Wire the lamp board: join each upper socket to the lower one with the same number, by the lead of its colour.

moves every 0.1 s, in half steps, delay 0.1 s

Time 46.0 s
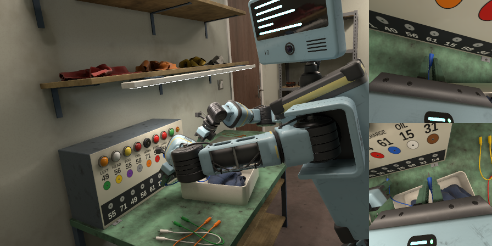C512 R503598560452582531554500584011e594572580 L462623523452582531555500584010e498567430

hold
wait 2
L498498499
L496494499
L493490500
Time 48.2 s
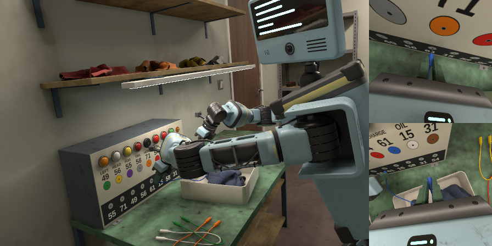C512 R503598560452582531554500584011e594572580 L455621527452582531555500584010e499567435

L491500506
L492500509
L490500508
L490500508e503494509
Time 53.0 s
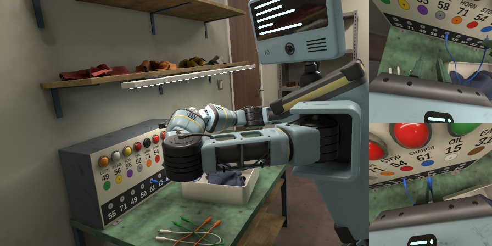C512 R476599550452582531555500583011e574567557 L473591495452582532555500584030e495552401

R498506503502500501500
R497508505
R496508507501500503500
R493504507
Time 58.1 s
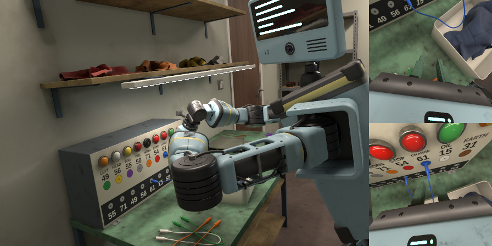C512 R484591548451581532555500583027e579567564 L495606482496582558600500507030e504559372

R570498489 L569546441499578502500
R573500489499500497503 L566550438500578500500
R571500488 L555554443500566500500
R567500490 L542558456500552500500
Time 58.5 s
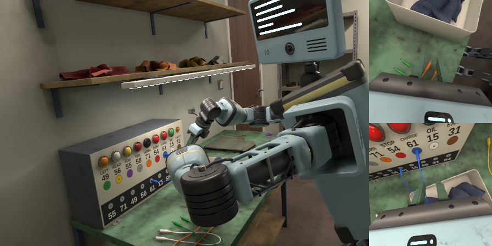C512 R499590546452581532555500583030e585570572 L510617469526582551589500454030e508562366

R556502492e525506524 L525554474498532499500
R545502494 L512546486498514499500
R529500496498500499500 L503532495500504500500
R518500498 L498518499
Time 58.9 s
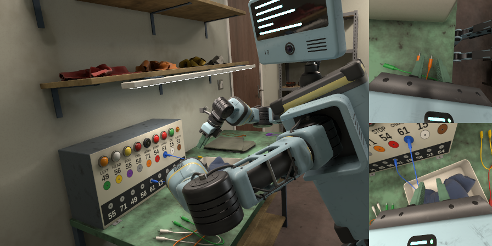C512 R510591544452582532555500583030e590572576 L514627464536582545578500438030e508565366

R508500498 L500508500
L500504500
hold
hold
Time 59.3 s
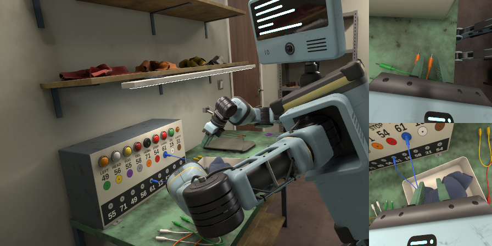C512 R512591543452582532555500583030e590572576 L514629464536582545578500437030e508565366

hold
L501508498
L503518495
L503528495500502500500
L503532495
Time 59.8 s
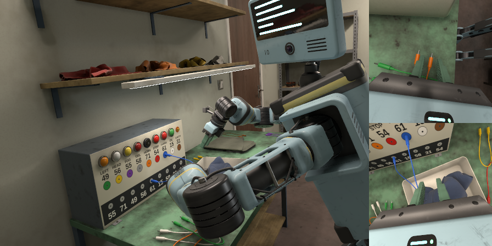C512 R512591543452582532555500583030e590572576 L515632464536582545578500437030e508567366

L502532497
L501526498e497502505
L500516500
L499508502
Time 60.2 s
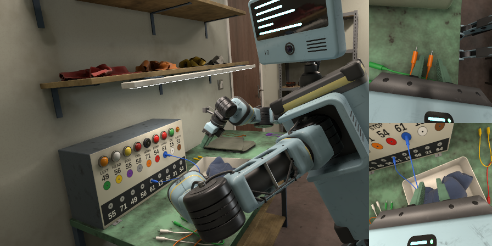C512 R512591543452582532555500583030e590572576 L515638463536582545577500437030e508568367

hold
hold
L498500499499500502470
hold
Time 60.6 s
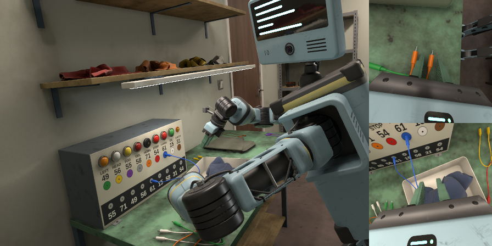C512 R512591543452582532555500583030e590572576 L515638463536582545577500437030e508568367

L500500500500500500500
hold
hold
hold
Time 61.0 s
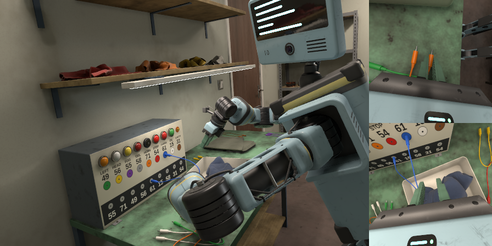C512 R512591543452582532555500583030e590572576 L515639463536582544577500437011e508568367

L504496508
L509494518
L516492533
R500500500 L521490543
L525490548
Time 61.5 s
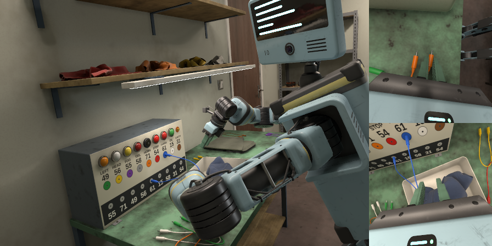C512 R512591543452582532555500583030e590572576 L517637468536582544577500437011e505569372

L524492550
L524494547
L521492543
L517482536
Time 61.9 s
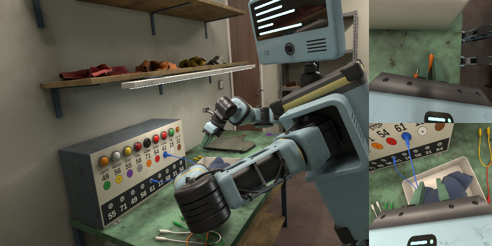C512 R512591543452582532555500583030e590572576 L522636477536582544577500437011e503571379

L513470531e488488525
L509456523
L508444517
L505436513
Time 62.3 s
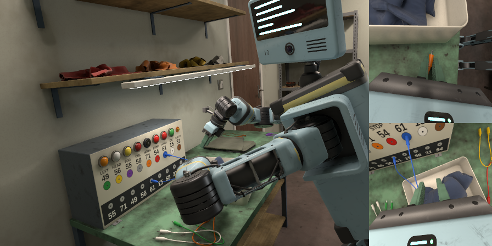C512 R512591543452582532555500583030e590572576 L525628484536582544577500437011e500568385

L504432515
L507434519
L510440524e489470524
L516450533e488478533
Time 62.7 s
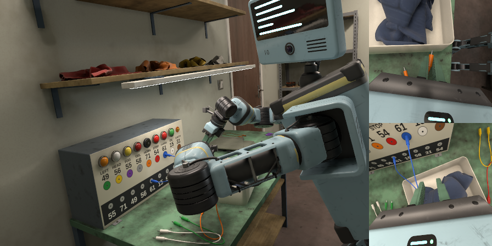C512 R512591543452582532555500583030e590572576 L526614488536582544577500437011e498563388

L521464541e487484544
L525478546
L525488546
L519494540
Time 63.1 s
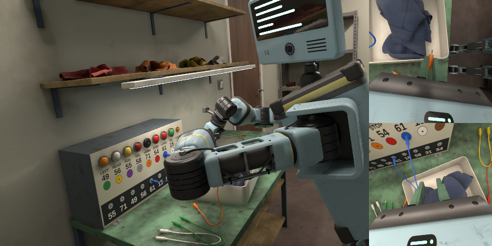C512 R512591543452582532555500583030e590572576 L531607497536582544577500436011e495561398

L514498529
L507500514
L502500504
hold
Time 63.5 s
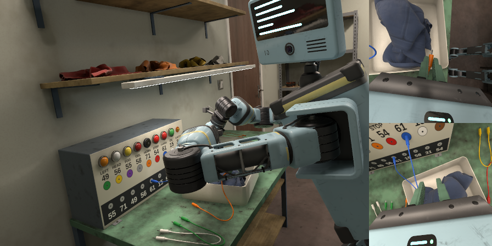C512 R512591543452582532555500583030e590572576 L534607502536582544577500437011e495561403

hold
hold
L500486500
L498466499500498500500
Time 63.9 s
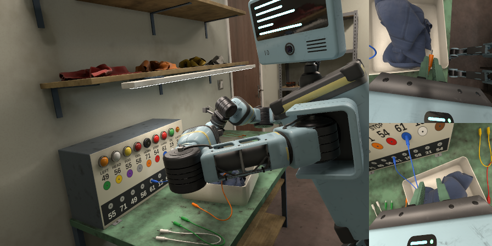C512 R512591543452582532555500583030e590572576 L534606502536582544577500437011e495561403

L494440498500496500500
L484424499500492500500
L461432498500478500500e501460481
L434454494500464500500e505466465
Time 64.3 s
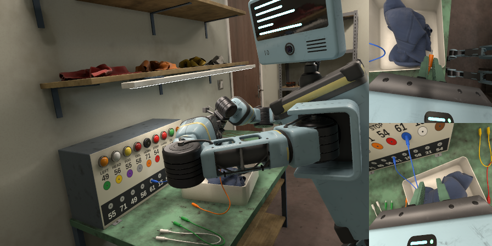C512 R512591543452582532555500583030e590572576 L531593501534582546580500441011e495554401

L407484488500450500500
L386506483500438500500
L378520480500434500500
L376518476501432503500
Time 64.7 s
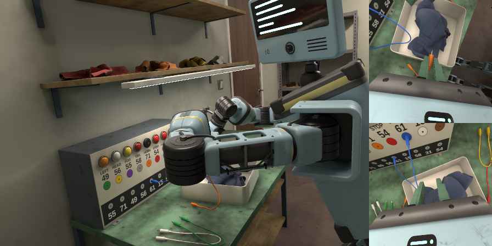C512 R512591543452582532555500583030e590572576 L510591499514582555597499476011e497552391

L376518472499432502500
L376518469499434502500e506496477
L375520466499434502500e503496488
L376518462501432503500e503502492
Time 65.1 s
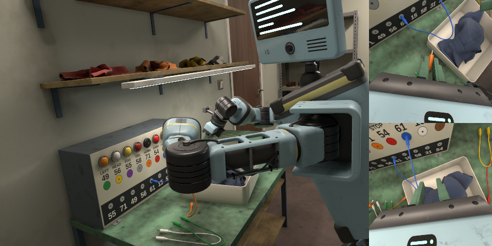C512 R512591543452582532555500583030e590572576 L483595493486582555597500526011e498552386

L375524459502432501500e499506504
L374536461500434500500
L375550471499440502500
L383560484499448502500
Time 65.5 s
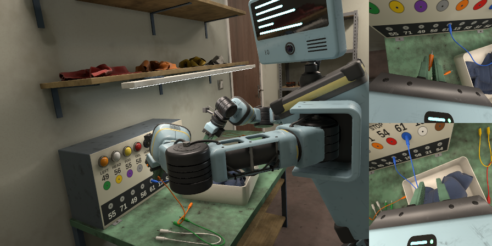C512 R512591543452582532555500583030e590572576 L456601484461582542573500568011e497555388

L407568498500464500500
L433564510500480500500
L456554516499492502500e494520544
L472544517e495514535
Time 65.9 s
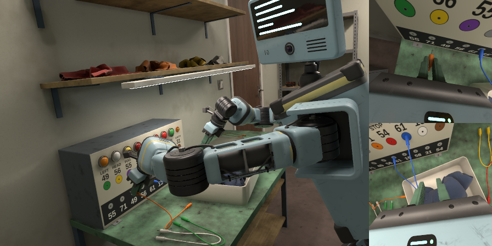C512 R512591543452582532555500583030e590572576 L438615484453582531555500583011e495561398

L484530516
L490520510
L493506507
L496504507
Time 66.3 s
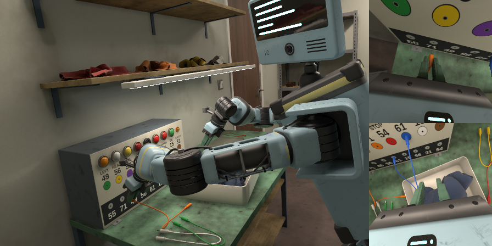C512 R512591543452582532555500583030e590572576 L434620487452582531555501583011e495562402

L498500503
hold
hold
hold
hold
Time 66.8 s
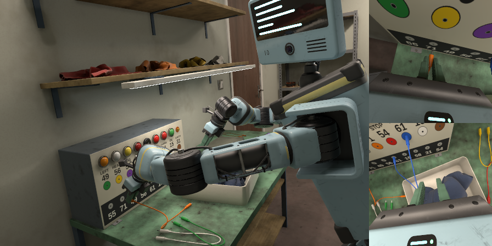C512 R512591543452582532555500583030e590572576 L433620487452582531555500583011e495563403

L498500503
L493502503
L492504504
L489502505
L491500506
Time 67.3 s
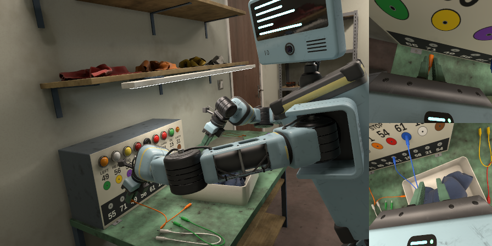C512 R512591543452582532555500583030e590572576 L432621488452582531555500583011e495563405

L491500506
L493502507
L491500506
L491500503
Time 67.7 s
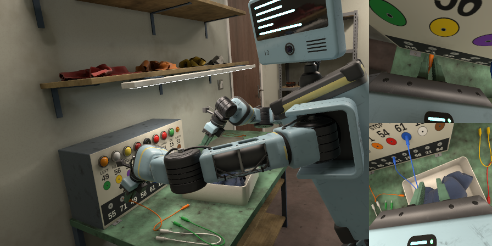C512 R512591543452582532555500583030e590572576 L430621489452582531555501583011e495563407

L491500506
L490500508
L490500508
L487500508502500501500
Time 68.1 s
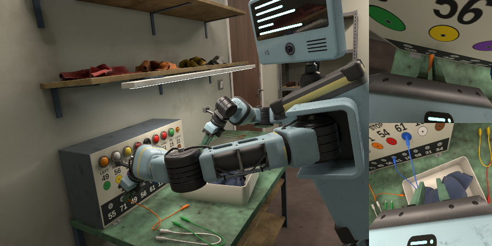C512 R512590543452582532555500583030e590572576 L429621490453582531555501583011e495564409

L487500508
L486500510
L482500512
L478500514
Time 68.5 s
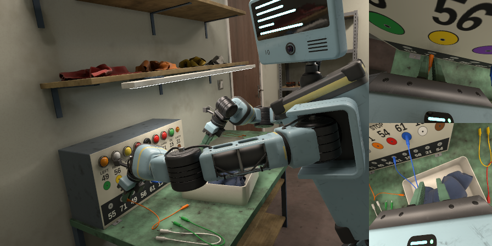C512 R512590543452582532555500583030e590572576 L428621491453583531555500583011e495564411

L477500516
L474500516
L496504502500500500500
L496500502502500504500
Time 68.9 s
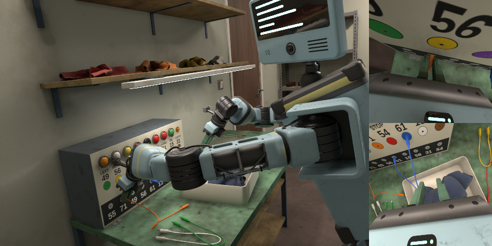C512 R513590543452582532555500583030e590572576 L427621491454584530555500583011e495564412

hold
hold
hold
L497500505
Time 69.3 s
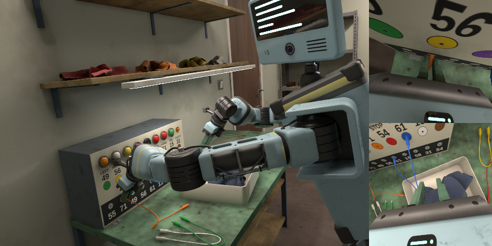C512 R512591543452582532555500583030e590572576 L427621491453583530555501584011e495564411

hold
L498498503503500502500
L502498501
hold
hold
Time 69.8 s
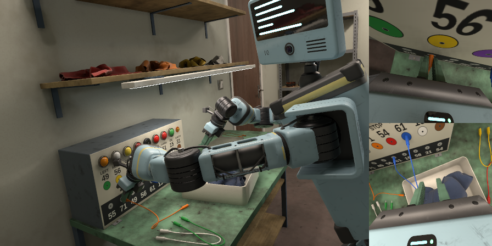C512 R512591543452582532555500583030e590572576 L427621491452582531555500584011e495564410

L502498501500500500516
hold
hold
hold
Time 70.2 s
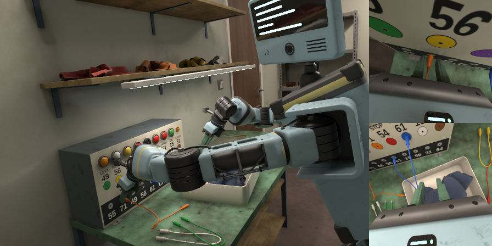C512 R512591543452582532555500583030e590572576 L427621492452582531555500584027e495564411

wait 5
L501500498
hold
hold
L509490494
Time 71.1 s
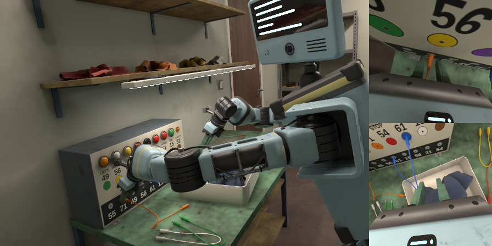C512 R512591543452582532555500583030e590572576 L427621491452582531555500584027e495564410

L522476486500502500500
L541460479502508501500
L558456482502518501500
L566470499500540500500
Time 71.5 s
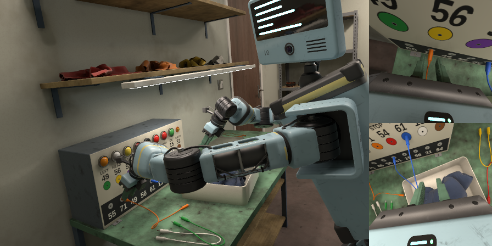C512 R512591543452582532555500583030e590572576 L434615488453582534558500581027e495561400

L570490521498560499500e505490465
L573504535499574497500
L578510538501582498500
L581512533501586498500
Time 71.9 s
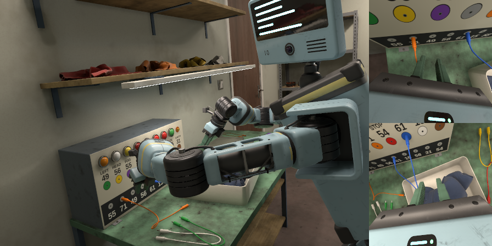C512 R512591543452582532555500583030e590572576 L447613491469582548584500554027e496560395

L584512530501588498500
L585512524501588498500
L584514518500588500500e499518530
L583512510500586500500e497514537
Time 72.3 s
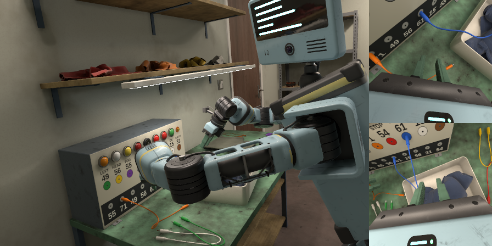C512 R512591543452582532555500583030e590572576 L467616498508582557599500486027e496566399

L579512505501584498503e498514542
L568526500501574498500
L552534499503560499500
L534544496500538500500
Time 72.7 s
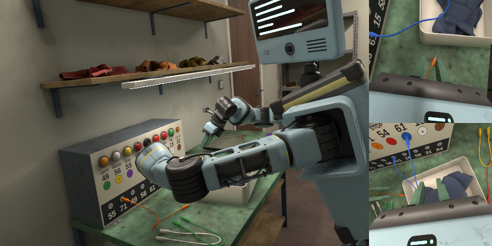C512 R512590543452582532555500583030e590572576 L481619499536582545579500438027e496568405

L516542498500518500500
L504532498
L500520500
L500510500
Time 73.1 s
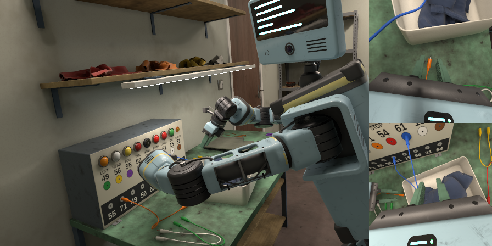C512 R512591543452582532555500583030e590572576 L486628499544581538566500425030e497573409

hold
hold
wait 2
L498508499
L498520496499502502500
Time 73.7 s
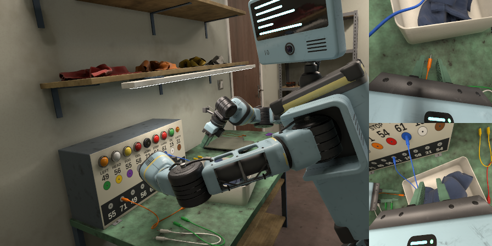C512 R512591543452582532555500583030e590572576 L486629499543582538566500425030e497574409

L499530494
L498534496
L499532497e502508504
L501526498
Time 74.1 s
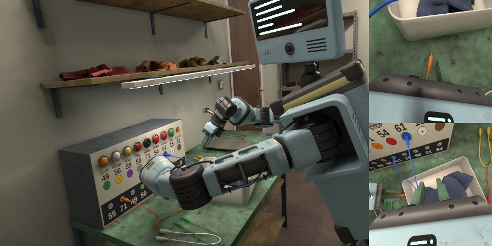C512 R512591543452582532555500583030e590572576 L485635498543582538566500425030e497577410

L500516500
L500512500
hold
hold
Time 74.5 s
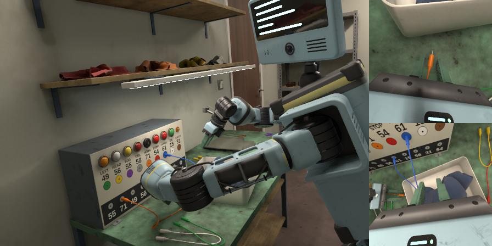C512 R512591543452582532555500583030e590572576 L485638498543582538566500425030e498577411

L500500500500500500470
hold
hold
hold
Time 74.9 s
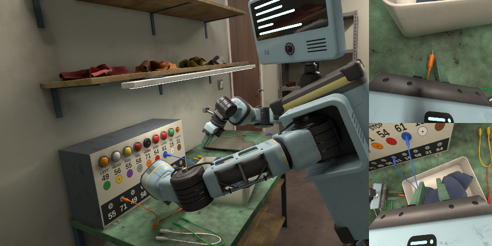C512 R512591543452582532555500583030e590572576 L485638498543582538566500425013e498577411

hold
hold
L500482500
L500462500
L500432500
